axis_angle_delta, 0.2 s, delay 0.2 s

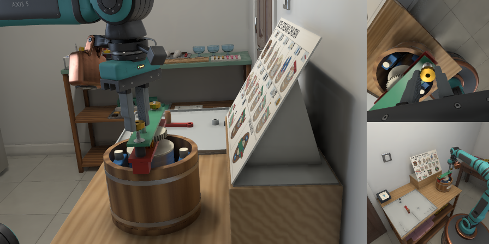R 575 -9 1053, 0 0 -100, -27 -96 0, 26. Camera 930 -628 1284, -37 87 -32, 93 37 -7

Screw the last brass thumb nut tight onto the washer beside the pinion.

position: -0.1 0.1 -1.8; gripper: 0.0
